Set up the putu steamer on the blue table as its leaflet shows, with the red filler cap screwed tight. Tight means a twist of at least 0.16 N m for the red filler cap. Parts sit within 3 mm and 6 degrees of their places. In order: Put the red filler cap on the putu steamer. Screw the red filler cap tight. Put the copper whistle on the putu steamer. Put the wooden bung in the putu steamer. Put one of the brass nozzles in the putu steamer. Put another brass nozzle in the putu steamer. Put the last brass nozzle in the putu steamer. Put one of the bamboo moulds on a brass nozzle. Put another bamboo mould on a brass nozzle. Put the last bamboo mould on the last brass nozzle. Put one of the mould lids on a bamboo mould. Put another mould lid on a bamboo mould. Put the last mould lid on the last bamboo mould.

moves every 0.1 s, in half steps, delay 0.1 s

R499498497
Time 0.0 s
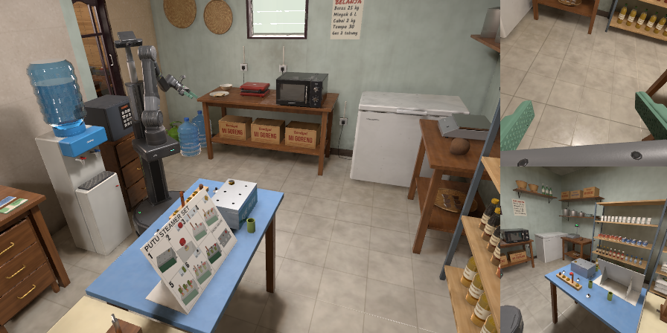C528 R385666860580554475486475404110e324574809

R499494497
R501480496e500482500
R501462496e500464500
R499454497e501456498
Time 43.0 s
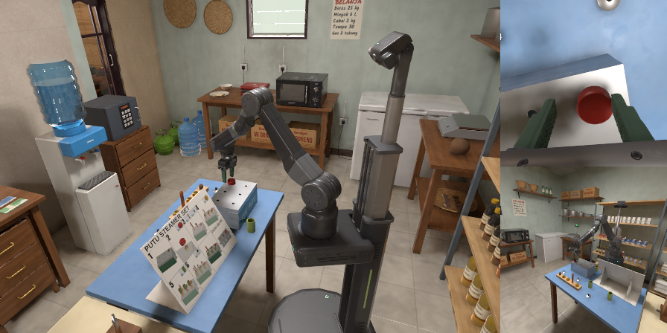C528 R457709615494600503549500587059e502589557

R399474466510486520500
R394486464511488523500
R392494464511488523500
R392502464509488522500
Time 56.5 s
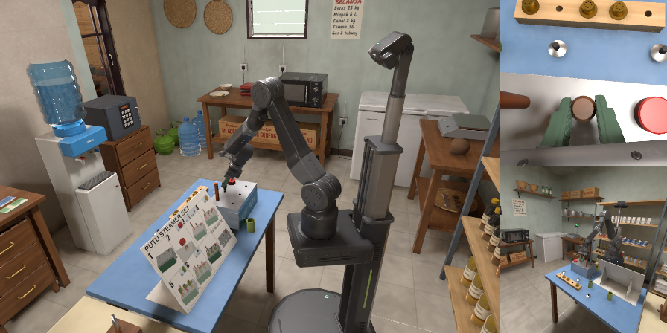C528 R456711598451587510520500598024e512579551

R503518499
R501518498
R501518498
R501516498
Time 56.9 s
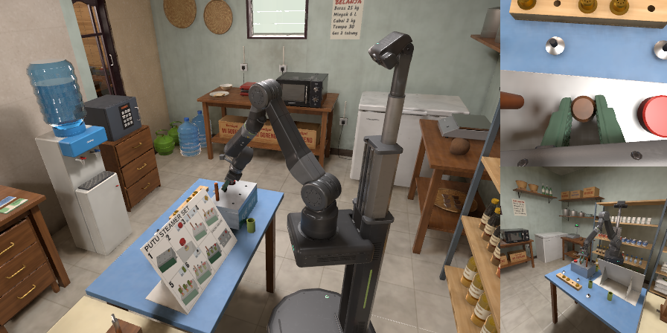C528 R456715599451587510520500598024e510582554

R503508499
hold
hold
R501502498500500500515
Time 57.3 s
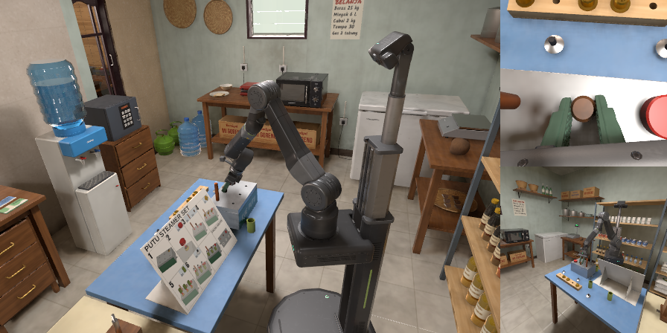C528 R456717599451586510520500598024e509583555

R501500498
hold
hold
hold
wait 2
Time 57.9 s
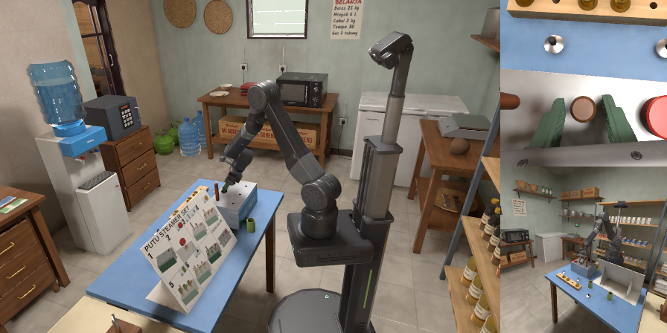C528 R456717599451586510520500598039e509583555

hold
R487492502500498500500
R468484508
R447472513500496500500
R433460516500498500507
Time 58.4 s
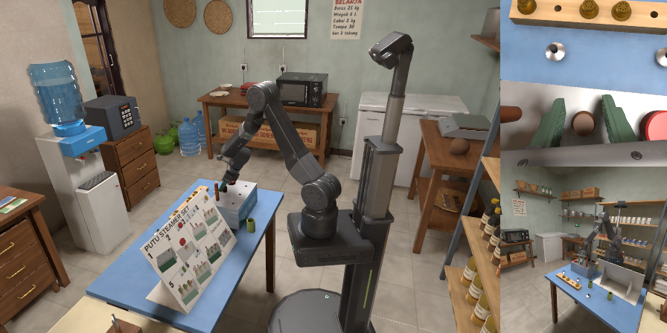C528 R451715600451586509519500598039e508583554

R421452521501506498500
R410454525501512498500
R403474527499518497500
R405500528499522497500
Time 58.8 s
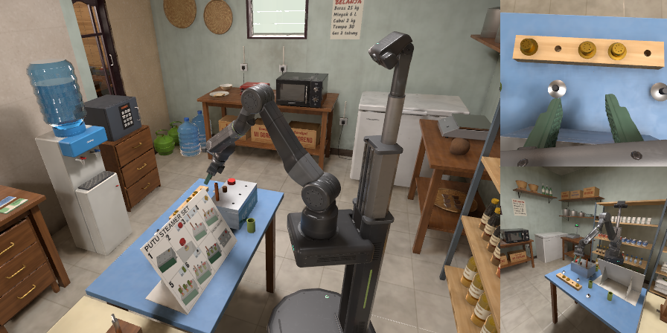C528 R432706605453587512524500597046e503585550

R415534525501522498500
R431566522500520500500
R450588516500512500500
R467592509502506501500
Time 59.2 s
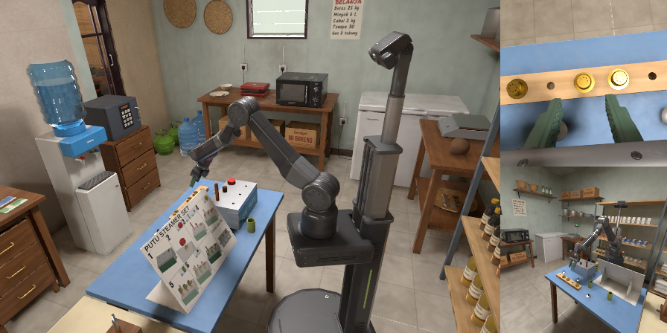C528 R415716611457588518538500592046e489597552

R480574503
R489550500
R498524499
hold
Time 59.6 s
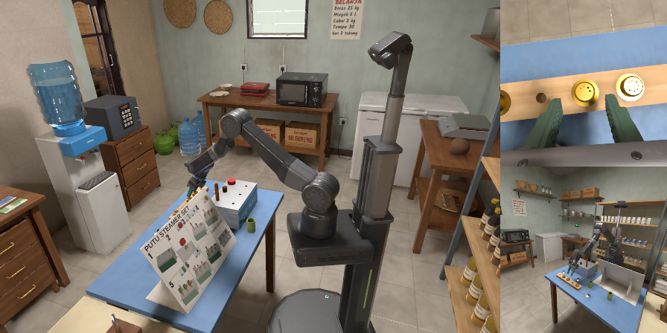C528 R410731612457588519540500592046e481610555

hold
R490516505
R477534511
R480538510
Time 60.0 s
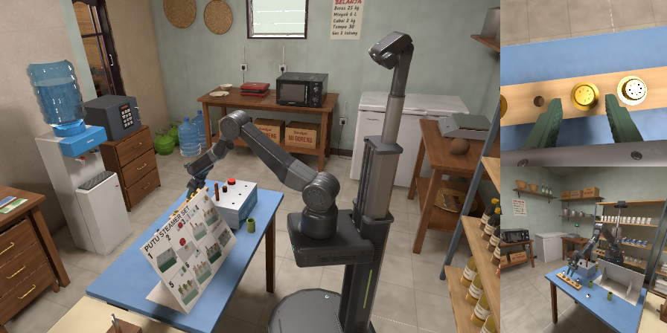C528 R408733613457588519540500592046e479613556

R490528505
R499520502
R503512499
R503506499
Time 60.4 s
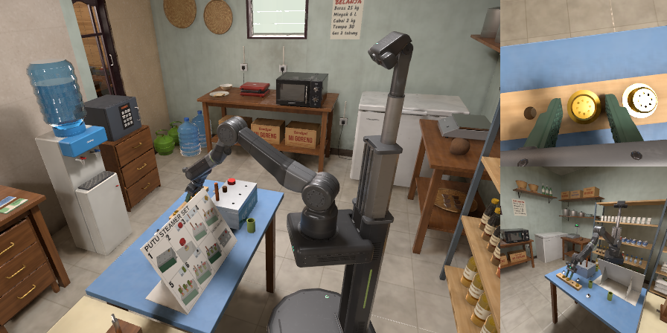C528 R406740614457588519540500592046e476620558

R501500498
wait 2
R503496499500500500460
R503498499500500500460
R501498498500500500460
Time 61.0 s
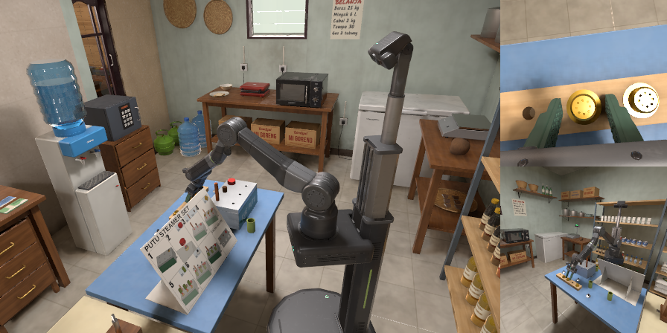C528 R406740614457588519540500592046e476620558

hold
R503496499500500500469
hold
hold
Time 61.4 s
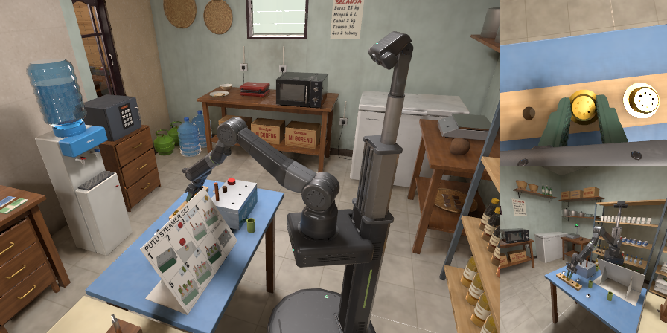C528 R406740614457588519540500592027e476621558

R501488498
R501478498
R503468499
R505462498
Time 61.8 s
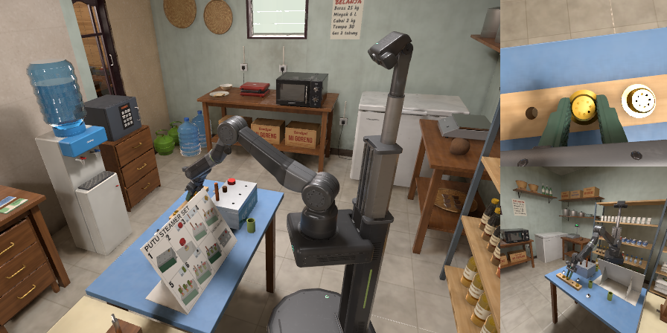C528 R406738614457588519540500592027e476619557

R515454495500498500500
R525446490500496500500
R540434484500496500500
R554426479500494500500
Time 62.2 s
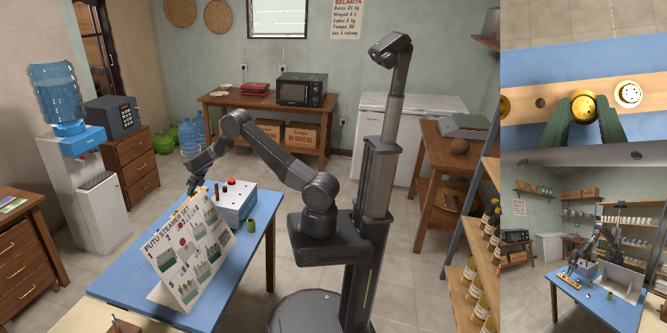C528 R410727613457588518538500592027e480611556

R564422476500492500500
R570422472498492499500
R573426469498490499500
R576428465500490500500
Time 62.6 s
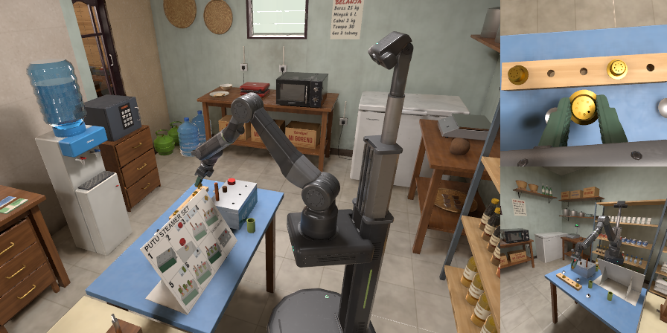C528 R424710608455588516533500594027e492594551

R579432462500490500500
R581438459498488499500
R584446455499488497500
R585454452501488498500
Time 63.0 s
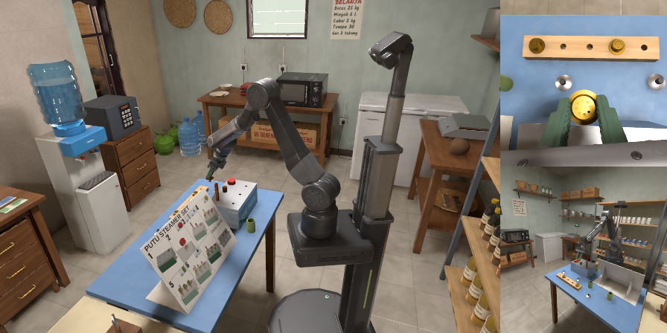C528 R441696599454588512525500597027e508579545

R586466444500486500500
R586484437498486499500
R578512430498484499500
R566536428500482500500
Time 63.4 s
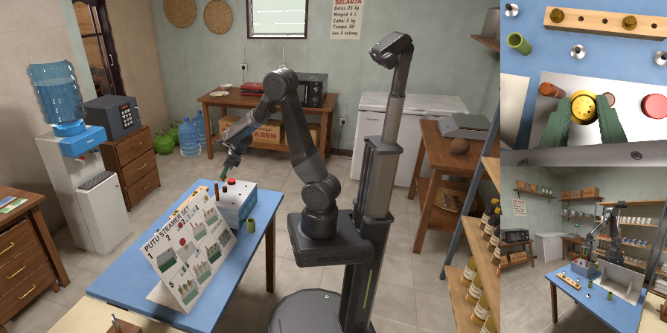C528 R459691587453588507515500599027e523568536

R548558432500482500500
R532570441499484497500
R518562455499486497500
R508544471500490500500
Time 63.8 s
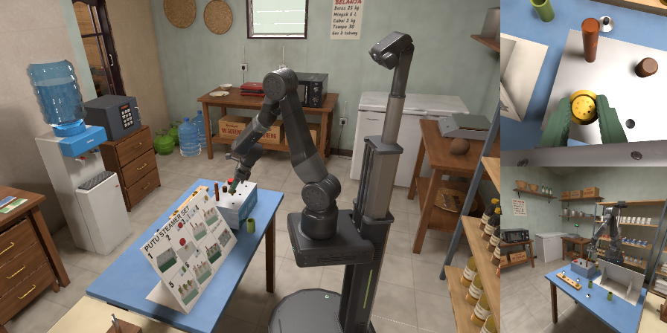C528 R469704573454589501502500600027e523568537

R505522487
hold
hold
R501498498
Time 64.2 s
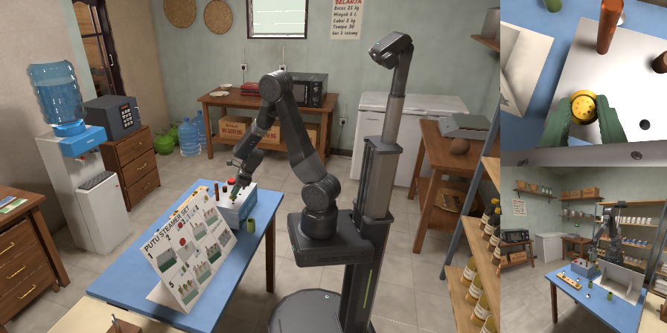C528 R469709571453588500499500600027e519571540

hold
hold
hold
R501500498
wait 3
R501508496
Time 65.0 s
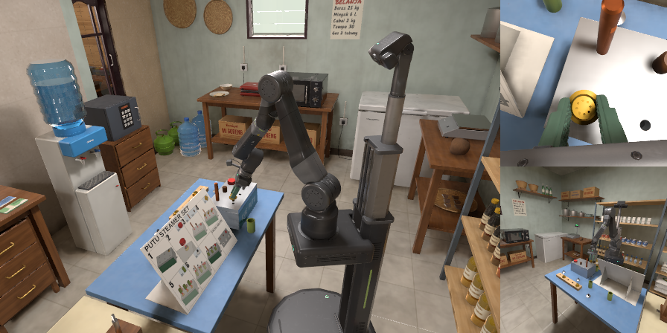C528 R469709571453588500499500600027e519571540

R501516496
R501518498
R500516500
R501518498
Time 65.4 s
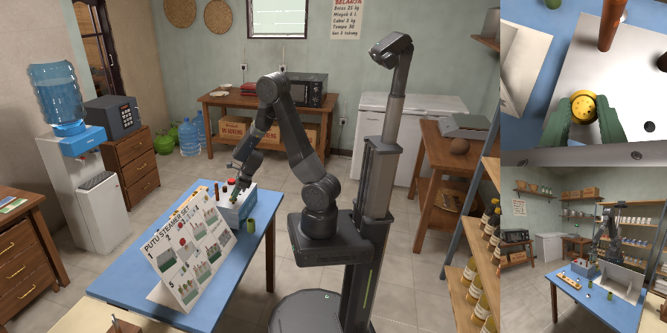C528 R469712571453588500499500600027e517573542

R503518499
R503518499
R501516498
R501508498
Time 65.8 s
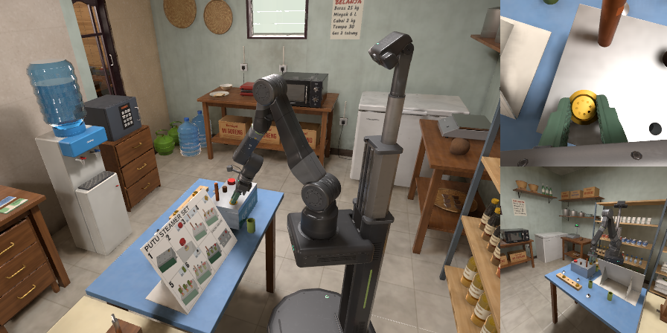C528 R469717571453588500499500600027e514575545

hold
hold
R501500496500500500515
hold
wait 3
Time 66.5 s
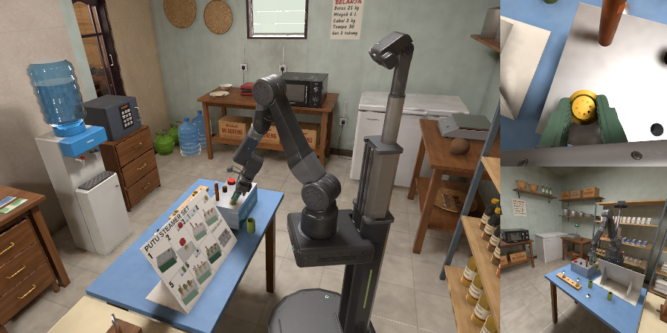C528 R469717571453588500499500600035e514576546

hold
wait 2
R502480501
R503460503
R496442505
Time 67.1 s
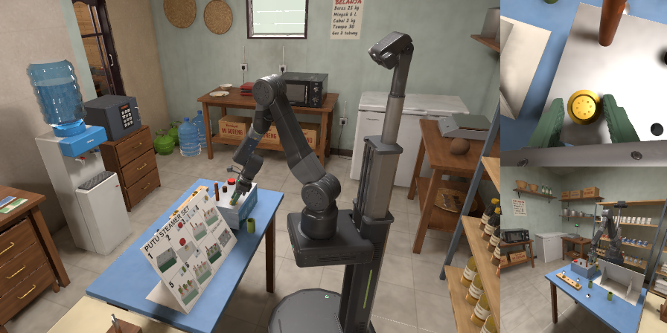C528 R469716571453588500499500600042e514575545

R486428510500502500504
R467420516
R450418521500500500500
R432428525500498500500
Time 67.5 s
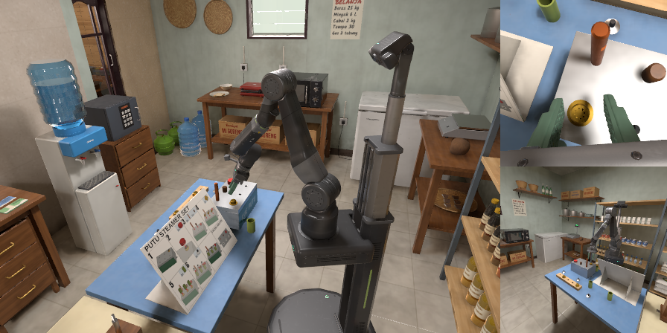C528 R465701573453588500500500600045e523568536

R420444527
R411466524500496500500
R405484522502494501500
R402508518501494503500
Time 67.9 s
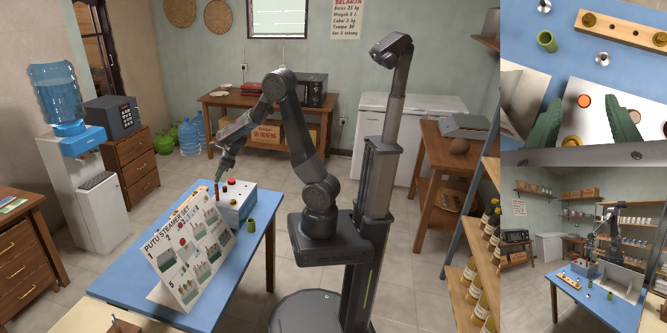C528 R448688579454589499498501600046e520569534

R406530513499496502500
R414550508499496502500
R424564505501496503500
R431574503502496501500
